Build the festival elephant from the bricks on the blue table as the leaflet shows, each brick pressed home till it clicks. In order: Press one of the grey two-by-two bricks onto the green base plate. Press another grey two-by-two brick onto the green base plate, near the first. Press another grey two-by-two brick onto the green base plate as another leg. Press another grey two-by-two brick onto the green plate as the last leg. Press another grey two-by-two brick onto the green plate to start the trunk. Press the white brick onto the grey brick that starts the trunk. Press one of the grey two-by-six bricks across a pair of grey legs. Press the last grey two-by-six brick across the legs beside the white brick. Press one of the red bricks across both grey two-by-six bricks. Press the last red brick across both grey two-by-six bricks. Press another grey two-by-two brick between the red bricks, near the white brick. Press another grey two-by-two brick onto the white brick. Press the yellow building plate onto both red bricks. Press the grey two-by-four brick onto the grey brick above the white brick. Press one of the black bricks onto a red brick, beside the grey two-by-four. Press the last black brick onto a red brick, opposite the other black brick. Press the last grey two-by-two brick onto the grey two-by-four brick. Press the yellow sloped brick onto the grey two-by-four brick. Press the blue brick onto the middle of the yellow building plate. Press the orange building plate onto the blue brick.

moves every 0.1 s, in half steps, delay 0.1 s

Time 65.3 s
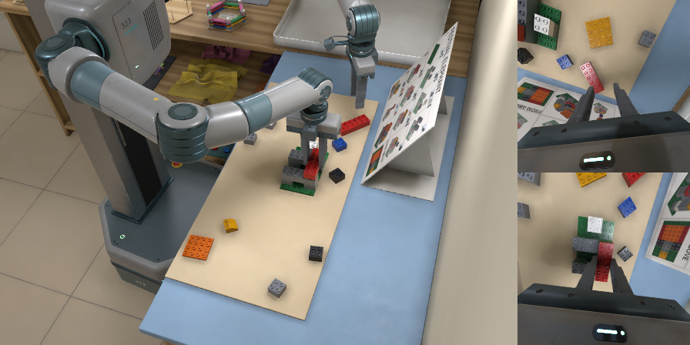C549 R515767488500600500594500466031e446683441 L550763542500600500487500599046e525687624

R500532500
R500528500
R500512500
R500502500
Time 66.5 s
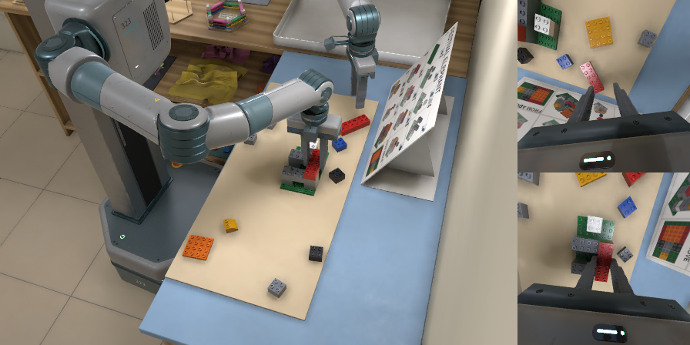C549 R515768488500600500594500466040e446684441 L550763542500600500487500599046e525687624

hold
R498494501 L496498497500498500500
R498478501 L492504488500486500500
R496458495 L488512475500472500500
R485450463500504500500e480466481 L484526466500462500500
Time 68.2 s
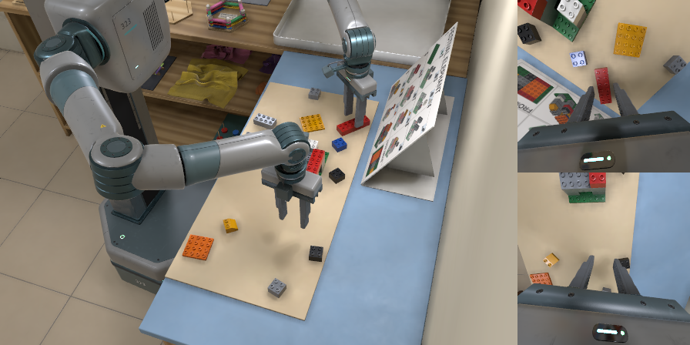C549 R497763434500600500586500448047e413681416 L547773534500600500457500590046e525694616

R458522383498514501500
R460526384498512501500
R462532392498512501500
R470534413
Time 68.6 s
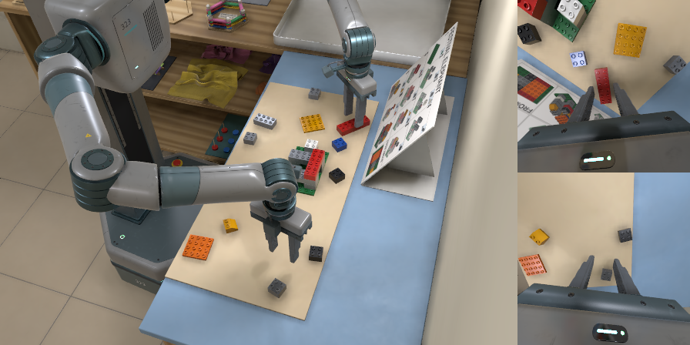C549 R491767416500600500582500443047e407683413 L547773534500600500457500590046e525694616

R477534438497506499500
R486524467497504499500
hold
hold
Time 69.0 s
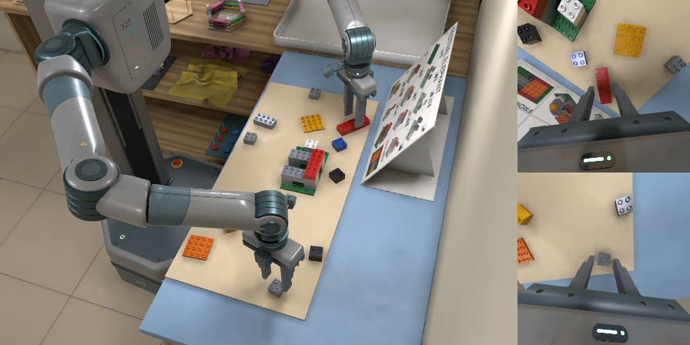C549 R487773403500600500579500439047e404687411 L547773534500600500457500590046e525694616

hold
hold
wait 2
L500498504
hold
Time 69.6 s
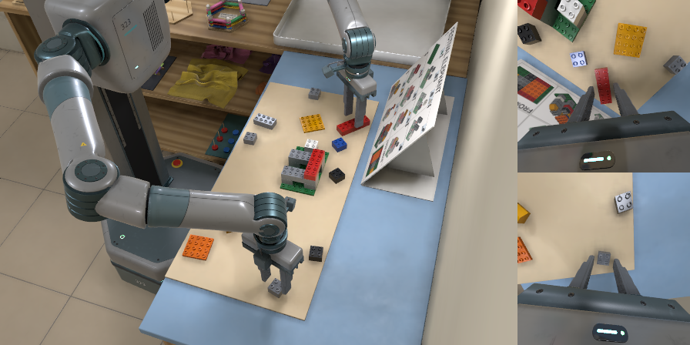C549 R487773403500600500579500439047e404687411 L547773534500600500457500590046e525694616

hold
hold
hold
L499518503
L502536504e498514492
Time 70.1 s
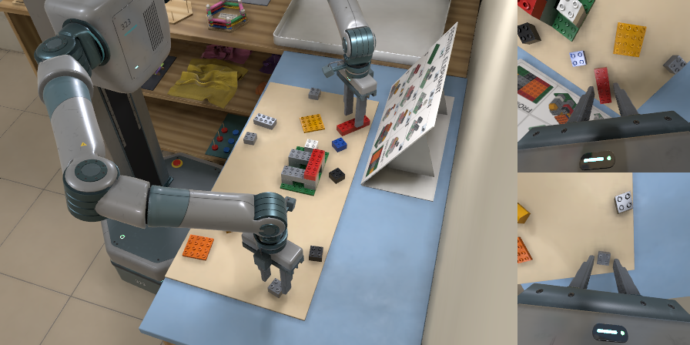C549 R487773403500600500579500439047e404687411 L547774534500600500457500590046e525694616

L500540504e498516492
L501526502e498514492
L499512503
hold
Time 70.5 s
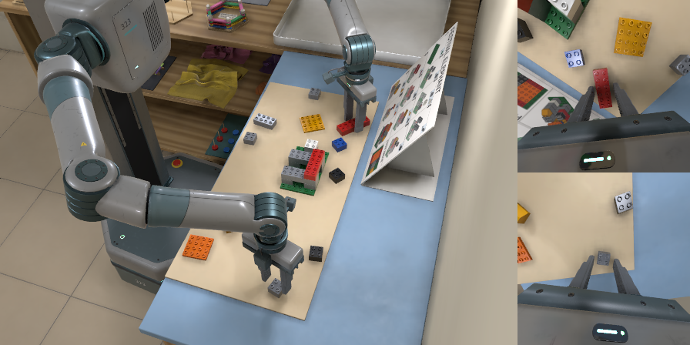C549 R487773403500600500579500439047e404687411 L547779534500600500457500590046e525696615

hold
L499498503500500500460
L498498501500500500460
L498498501500500500469
